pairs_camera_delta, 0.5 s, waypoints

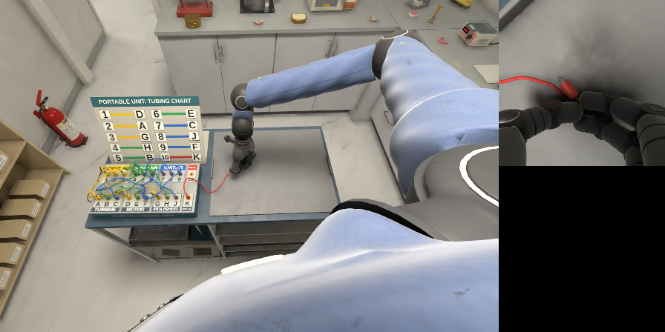R -29 5 1038, -2 57 82, 58 -66 47, 0, tips 0 -11 157, 15 6 158, -15 1 159. Base. Head -25 58. Camera 905, 0 -52 -85

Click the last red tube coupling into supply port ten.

position x=-1 y=+1 z=+2 rotation rx=+0.1 ry=-0.1 rz=+0.1 thumb thumb_x=+0 thumb_y=-1 thumb_z=-1 index index_x=+0 index_y=+2 index_z=+0 middle middle_x=+0 middle_y=+2 middle_z=-1 | base forward=+0 left=+0 turn_left=-0.1 | head pan=+0.1 tilt=+0.0
